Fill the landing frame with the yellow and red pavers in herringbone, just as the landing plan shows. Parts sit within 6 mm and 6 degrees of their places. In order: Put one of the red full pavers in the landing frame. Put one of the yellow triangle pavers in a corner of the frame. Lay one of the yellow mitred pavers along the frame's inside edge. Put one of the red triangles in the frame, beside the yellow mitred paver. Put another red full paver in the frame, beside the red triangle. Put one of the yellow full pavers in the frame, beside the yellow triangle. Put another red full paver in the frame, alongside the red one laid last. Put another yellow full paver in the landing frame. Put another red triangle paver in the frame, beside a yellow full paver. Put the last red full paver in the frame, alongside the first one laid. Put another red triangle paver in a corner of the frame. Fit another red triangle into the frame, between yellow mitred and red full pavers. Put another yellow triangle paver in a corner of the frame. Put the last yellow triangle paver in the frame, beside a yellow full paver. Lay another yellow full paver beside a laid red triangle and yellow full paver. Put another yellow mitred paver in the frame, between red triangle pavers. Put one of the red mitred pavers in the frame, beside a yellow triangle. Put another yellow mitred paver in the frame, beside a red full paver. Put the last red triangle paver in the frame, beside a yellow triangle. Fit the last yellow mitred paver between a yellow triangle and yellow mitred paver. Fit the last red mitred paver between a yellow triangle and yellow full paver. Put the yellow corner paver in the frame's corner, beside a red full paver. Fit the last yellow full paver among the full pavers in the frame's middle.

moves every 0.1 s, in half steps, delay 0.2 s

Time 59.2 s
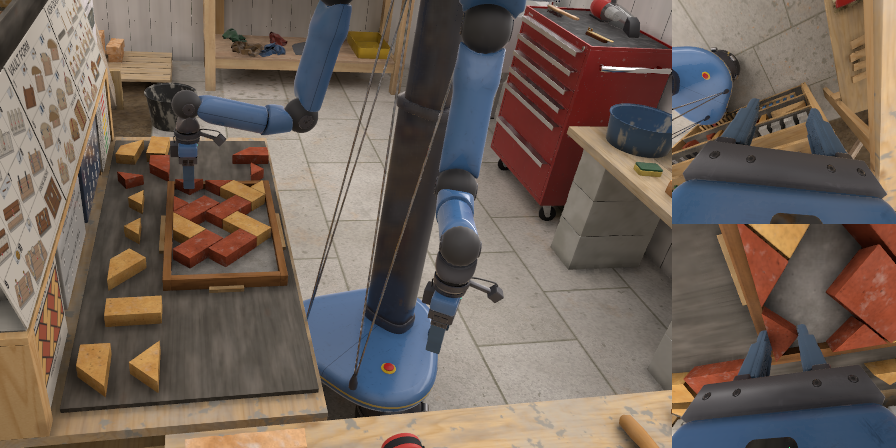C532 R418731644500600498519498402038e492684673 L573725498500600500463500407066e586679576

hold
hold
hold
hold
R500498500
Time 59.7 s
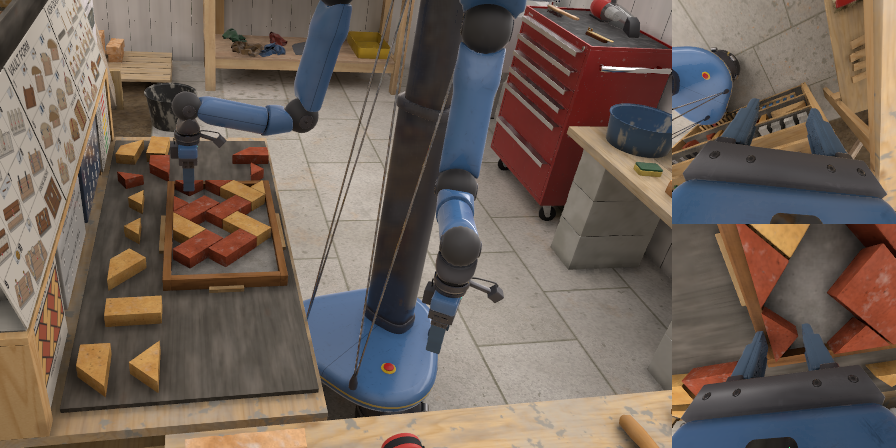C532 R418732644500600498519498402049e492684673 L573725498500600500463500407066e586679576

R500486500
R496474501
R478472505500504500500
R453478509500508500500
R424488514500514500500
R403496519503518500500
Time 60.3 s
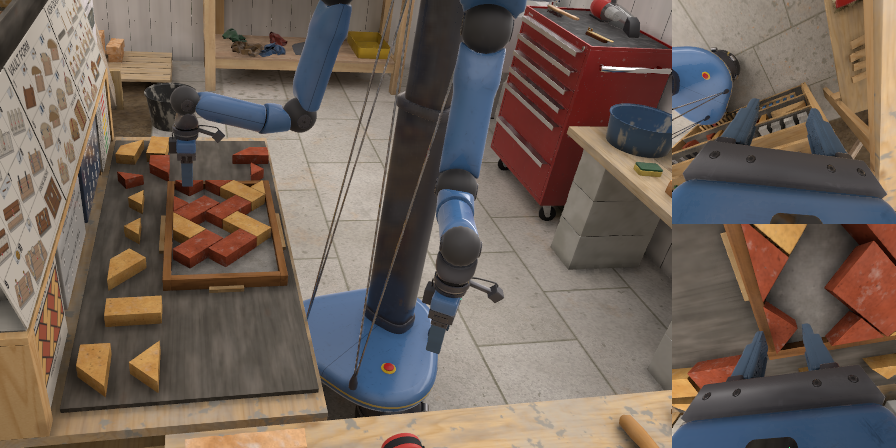C532 R417728644500600498518498402049e490684672 L573725498500600500463500407066e586679576

R389500522503520500500
R387500522501520502500
R394502521501520502500
R410506519501516502500
R436510513501512502500
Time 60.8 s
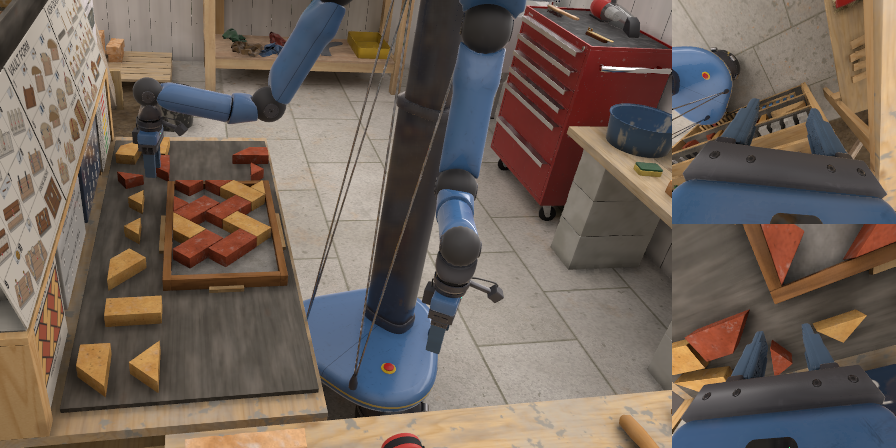C532 R389726649500600499501499400049e467675668 L573725498500600500463500407066e586679576

R461512508501508502500
R480508503
hold
hold
hold
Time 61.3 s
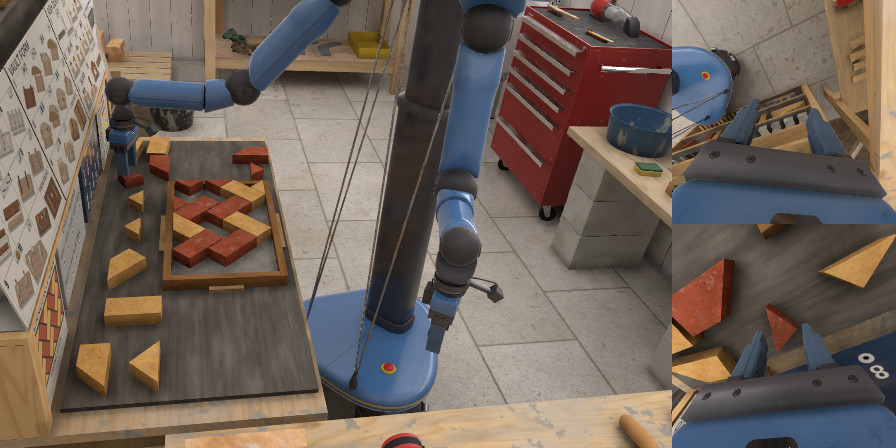C532 R373729652500600500491500400049e451665668 L573725498500600500463500407066e586679576

R500516500
R500532500
R500530500
R500518500500500500472
R501508502
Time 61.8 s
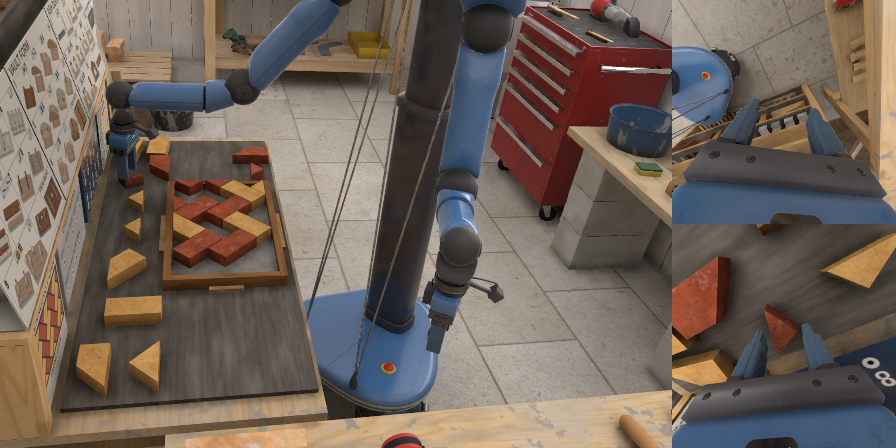C532 R373732652500600500491500400049e451665667 L573725498500600500463500407066e586679576

hold
hold
R500500500
hold
R500496500
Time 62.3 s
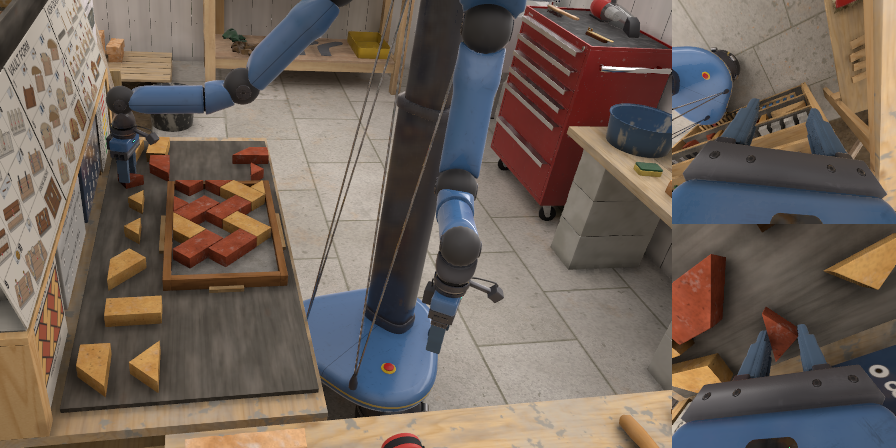C532 R373735652500600500491500400038e451665667 L573725498500600500463500407066e586679576

R500478500
R500458497
R505448493500496500500
R510446487500490500500
R520456471499480498500
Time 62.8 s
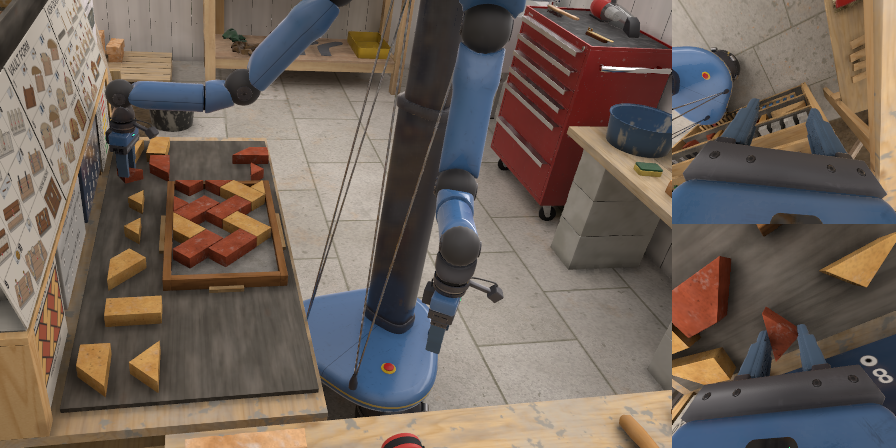C532 R373729652500600500491500400038e452665668 L573725498500600500463500407066e586679576

R534468452499468498500
R549482430500452500500
R559494414500440500500
R567500405502432499500
R571500400500428500500
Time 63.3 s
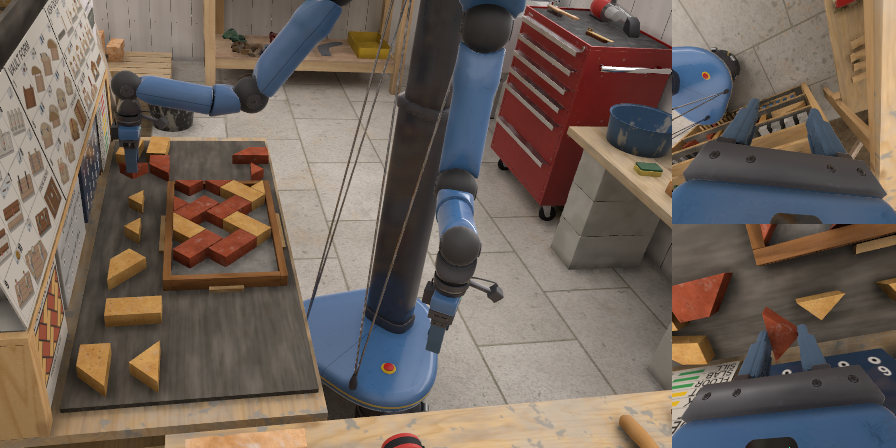C532 R383720639500600500523500403038e458669664 L573725499500600500463500407066e586679576

R571498397499428498500
R571498397499428498500
R570500398500428500500
R571500400500428500500
R571498400499430498500
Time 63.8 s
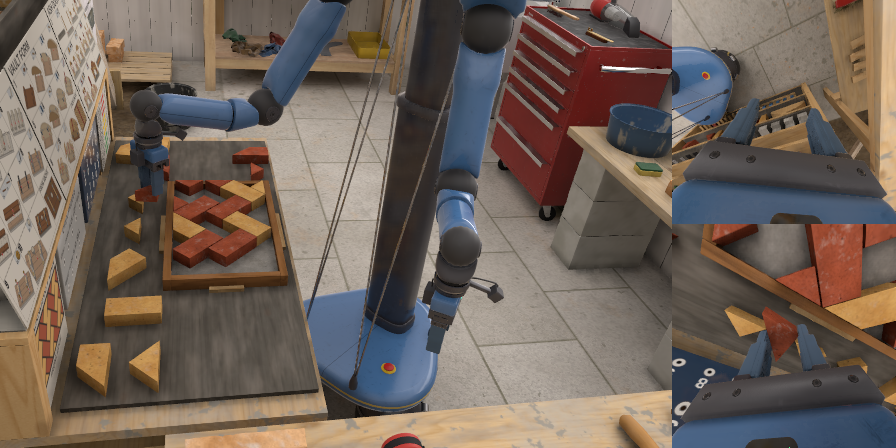C532 R402720610500600500581500441038e468673654 L573725498500600500463500407066e586679576

R570498398499430498500
R564500407500436500500
R554500423500446500500
R537504444499460498500
R525508464497474500500
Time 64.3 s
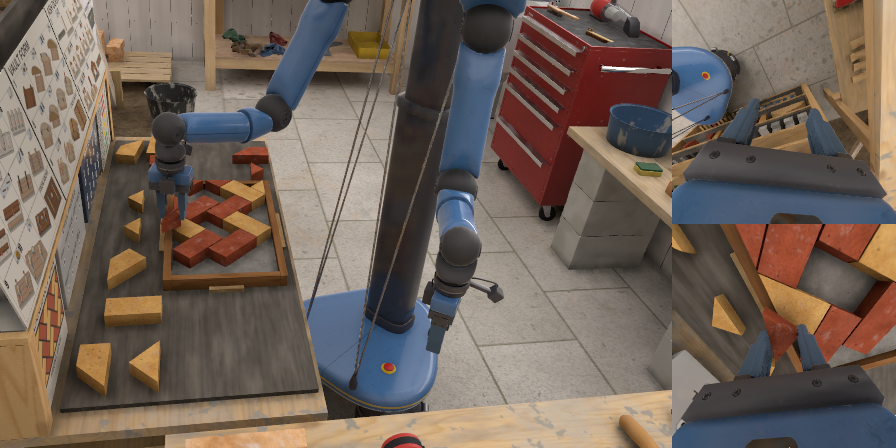C532 R421720583500600501600500502038e474671643 L573725498500600500463500407066e586679576

R512506483497488500500
hold
R498498501500500500500
hold
hold
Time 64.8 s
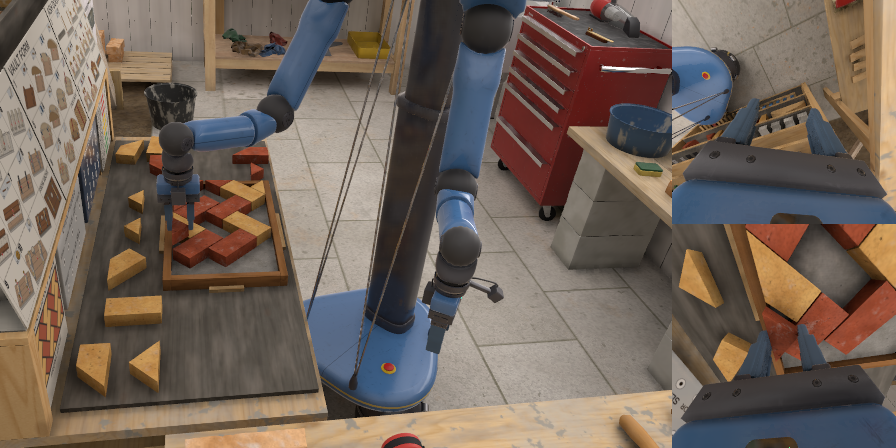C532 R426722576500600500598500519038e476670639 L573725498500600500463500407066e586679576

R501502502501500502500
R501506502
R500514500500498503500
R498520501
R500522503500500500500
R500522500
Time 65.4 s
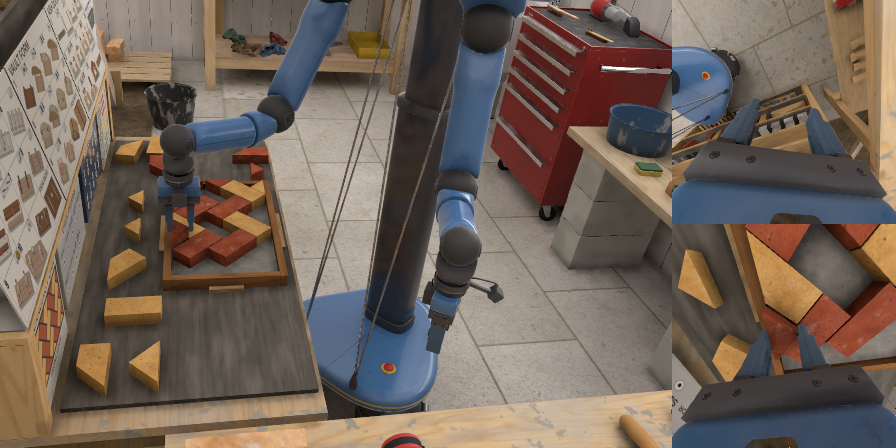C532 R426724576499600500598501520038e476670639 L573725498500600500463500407066e586679576

R500518500
R500514500
hold
hold
hold
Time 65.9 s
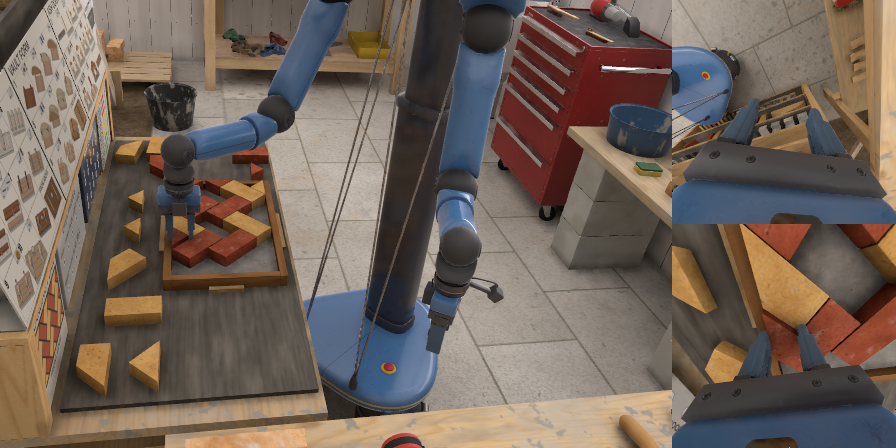C532 R426729577499600500598501520038e476670639 L573725498500600500463500407066e586679576

hold
R500500500500500500511
hold
hold
hold
hold
